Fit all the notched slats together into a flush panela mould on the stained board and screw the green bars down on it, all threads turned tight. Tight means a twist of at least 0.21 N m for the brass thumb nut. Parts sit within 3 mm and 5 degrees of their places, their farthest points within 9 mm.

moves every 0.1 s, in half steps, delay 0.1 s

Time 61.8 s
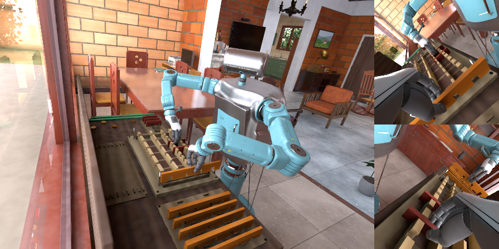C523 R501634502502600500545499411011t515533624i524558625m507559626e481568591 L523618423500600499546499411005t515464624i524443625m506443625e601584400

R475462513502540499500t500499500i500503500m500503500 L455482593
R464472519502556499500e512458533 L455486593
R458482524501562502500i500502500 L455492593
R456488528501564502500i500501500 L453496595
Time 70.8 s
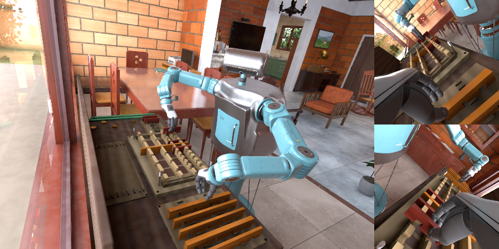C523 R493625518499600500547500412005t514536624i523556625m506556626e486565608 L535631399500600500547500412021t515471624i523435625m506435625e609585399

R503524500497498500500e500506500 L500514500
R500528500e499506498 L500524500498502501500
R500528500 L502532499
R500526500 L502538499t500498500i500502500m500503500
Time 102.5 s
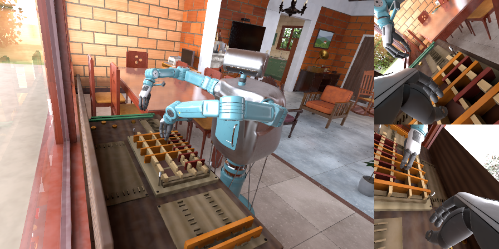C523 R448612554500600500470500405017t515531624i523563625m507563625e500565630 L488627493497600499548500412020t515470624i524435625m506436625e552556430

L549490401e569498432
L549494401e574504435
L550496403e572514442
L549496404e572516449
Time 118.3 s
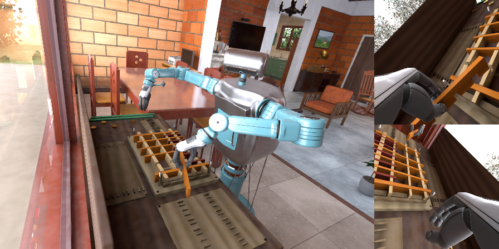C523 R448612554500600501470501405017t515531624i523563625m507563625e500565630 L512615418500600498600500506006t515464624i523443625m507444625e605557399

L484504576502564499500
L486506575500562500500
L490508574500562500500
L494510572500564500500e454512509
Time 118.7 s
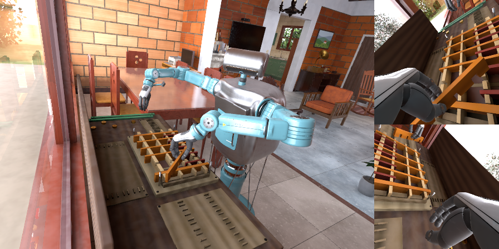C523 R448612554500600501470501405017t515531624i523563625m507563625e500565630 L509616435500600498592499460006t515464624i523443625m507444625e597558400

L497514570502564499500e450512513
L499520566502560499500
L500524557500556500500
L501528542500542500500
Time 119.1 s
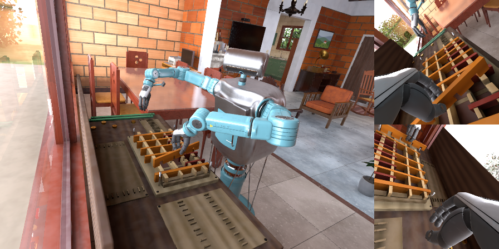C523 R448612554500600501470501405017t515531624i523563625m507563625e500565630 L508619450501600499564499423006t515464624i523443625m507444625e586561403

L499528526500526500500
L500518510
Lt500490497m499507497
hold
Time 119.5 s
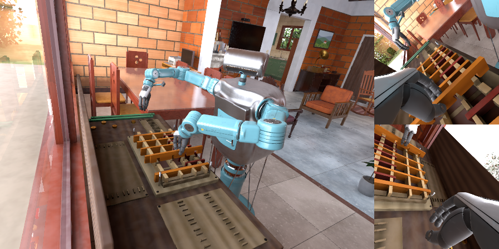C523 R448612554500600501470501405017t515531624i523563625m507563625e500565630 L508624456500600499546499411006t515464624i523443625m507444625e580566405

L500500500500500500500
L500502500
L501508502502504503500
L503518500502506506500
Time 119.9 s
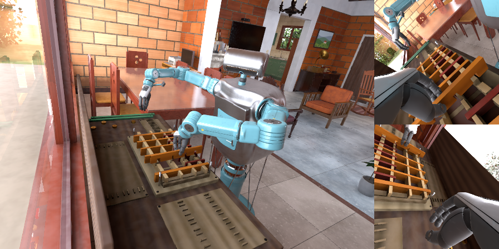C523 R448612554500600501470501405017t515531624i523563625m507563625e500565630 L508624456500600499546499411006t515464624i523443625m506444625e580566405

L503526500
L500530500501502502500
L500530500
L500528500e498508501
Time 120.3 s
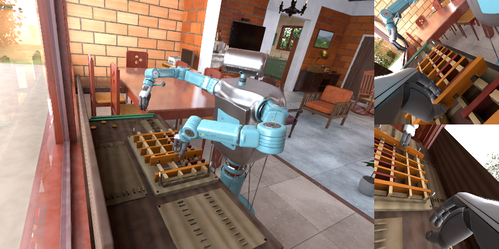C523 R448612554500600501470501405017t515531624i523563625m507563625e500565630 L508629457498600500543501410006t515464624i523443625m506444625e581569404

L501526502e498504501
L501522502
L500524500
L499520498
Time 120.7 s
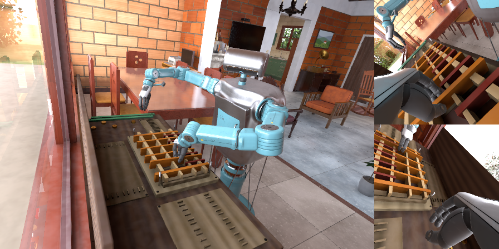C523 R448612554500600500470500405017t515531624i523563625m507563625e500565630 L508635457497600500543501410006t515464624i523443625m506444625e580571405

L500512500
hold
hold
hold
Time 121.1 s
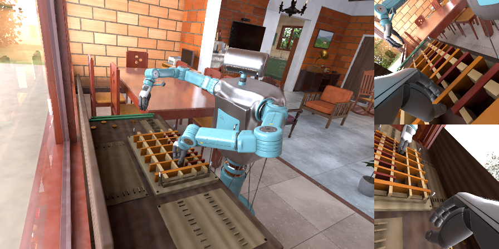C523 R448612554500600500470500405017t515531624i523563625m507563625e500565630 L508637457497600500543501410005t515464624i523444625m506444625e580573405

R496498518500494500500t500493500i500507500m500506500 Lt500495499i500502500m500503499
R490496540500486500500t500491500i500509500m500508500 L500500500t499500500i500501500m500501500
R483496568499478498500 L500498500t500501500i500499500m500499500
R477498589500470500500 L500496500t500501500i500498500m500498500
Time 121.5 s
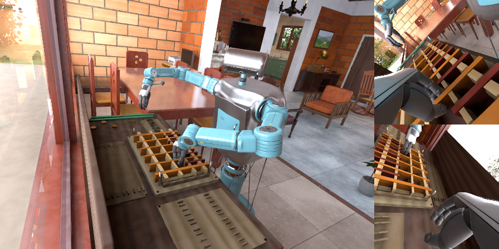C523 R447611560500600500477500403029t515525624i523569625m507569625e501565631 L508637457497600500543501410007t515466624i523443625m506444625e580573405

R475506603500466500500 L500482500t500502500i500497500m500497500
R475518603500466500500 L499462498t500499500i500501500m500501500
R477540594500468500500 L501440494500496500500t500504500i500496500m500495500
R480564580500472500500 L503426490500488500500t500510500i500489500m500488500e521458492
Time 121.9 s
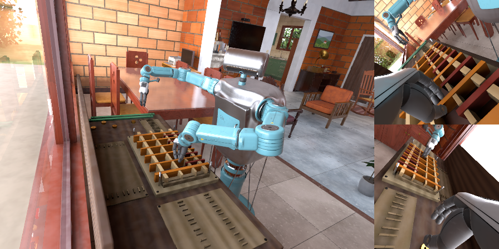C523 R442614581500600499500499400034t515522624i524571625m507571625e503567633 L508632456497600500544501410010t515467624i523441625m506442625e580571405

R486582555501480502500e486512485 L509420476502470499500t500514500i500485500m500484500e538450487
R491588534501488502500 L513422460502454499500
R495570516 L516436451502446499500
R499552506 L516454448502442499500
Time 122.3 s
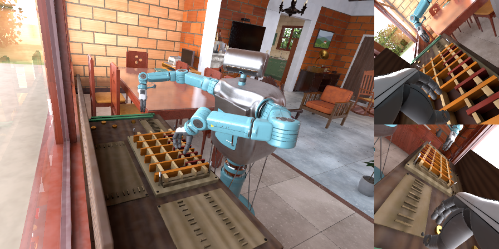C523 R439631592500600499513499401034t515522624i523571625m507571625e500570630 L510615450497600500565502424038t515479624i523427625m506427625e588562402

R500526500 L516468448502440499500i500499500
R500508500 L516474448500440497500e551474495
L515480449500440497500e545478497
L515486449502440499500e539488499
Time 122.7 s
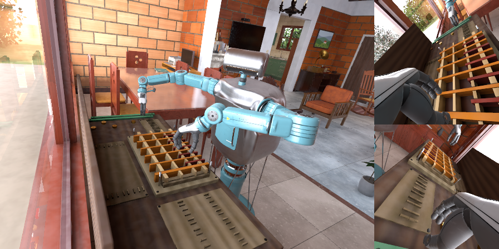C523 R439636592500600499513499401034t515522624i524571625m507571625e499572629 L514608439499600500591501458040t515481624i523426625m506426625e601556400

L516492448502440499500e536492498
L516496448502440499500
L516498448499440498500
L516504451499440498500
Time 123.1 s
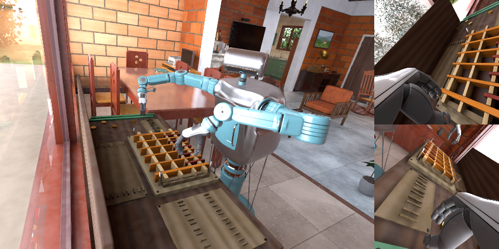C523 R439635592500600500513500401034t515522624i523571625m507571625e499572629 L517607428499600500600501501040t515481624i523426625m506426625e608554399

L514510452500442500500
L515516456502448499500
L511522467502462499500
L505524479499476498500
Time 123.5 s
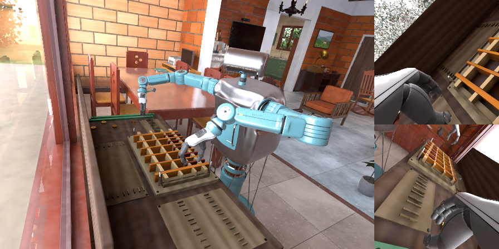C523 R439636592500600500513500401034t515522624i523571625m507571625e499572629 L520609418500600500592500540040t515481624i523426625m506426625e611555399

L501516492
hold
L501500502500500500500
hold
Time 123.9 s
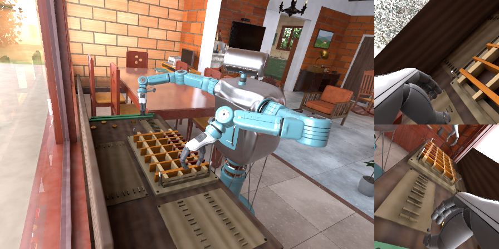C523 R439636592500600500513500401034t515522624i524571625m507571625e499572629 L521612416500600500588500547040t515481624i523426625m506426625e610556399

L500500500 B500499501
B498493506
B496482515
L500498503 B494469526
B492457536
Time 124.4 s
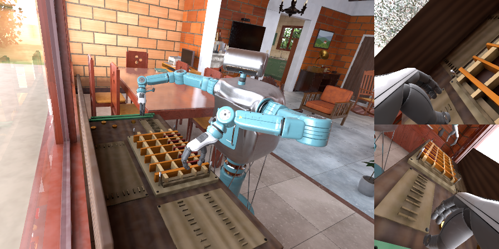C523 R437635591500600500515500401034t515522624i524571625m507571625e496572630 L523612418500600500587500549040t515481624i523426625m506426625e612556403

B491448544
B490443549
B490440552
B490440552
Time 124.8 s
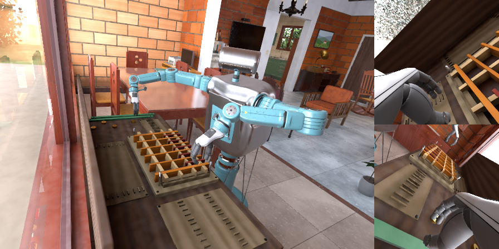C523 R424635590500600500528500404034t515522624i523572625m507571625e478572636 L531612429500600500580500559040t515481624i523426625m506426625e622556425

B491443549
B492450543
B493459535
B494470526
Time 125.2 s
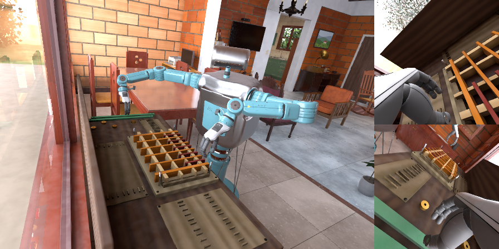C523 R410636587500600500542499409034t515522624i523571625m507571625e456572640 L540612443500600500571500571040t515481624i523426625m506426625e630556453

B496482516
hold
hold
B500500500
